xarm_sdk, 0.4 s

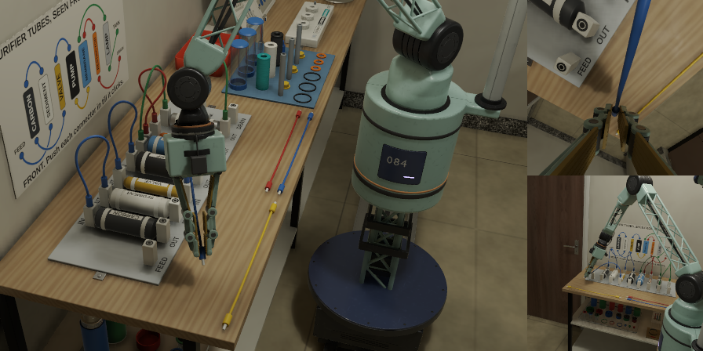R 757 -390 103, 34 19 -92, -48 88 0, 13. Base. Camera 1765 -29 1075, -79 -18 -59, -26 96 5
arm.set_servo_cartesian([757.0, -390.1, 102.9, 179.8, 22.8, -151.4])
arm.set_gripper_position(65)
base.move(0.0, 0.0, 0.0)

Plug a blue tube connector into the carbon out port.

arm.set_servo_cartesian([738.1, -417.9, 112.6, 174.2, 15.5, -148.1])
arm.set_gripper_position(0)
